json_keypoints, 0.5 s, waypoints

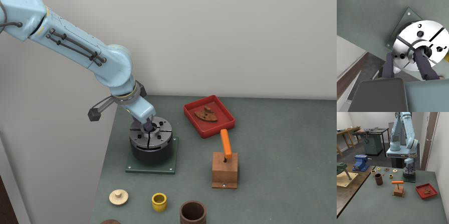R 559 292 101, 17 17 -97, 71 -70 0, 40. Camera 784 -719 1058, -10 73 -68, 99 10 -5
{"arm": {"points": [539.4, 271.9, 217.8, 537.9, 313.2, 101.2, 580.8, 270.8, 101.2]}}

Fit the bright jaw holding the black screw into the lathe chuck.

{"arm": {"points": [539.3, 271.6, 213.7, 541.3, 309.6, 97.1, 577.4, 274.0, 97.2]}}
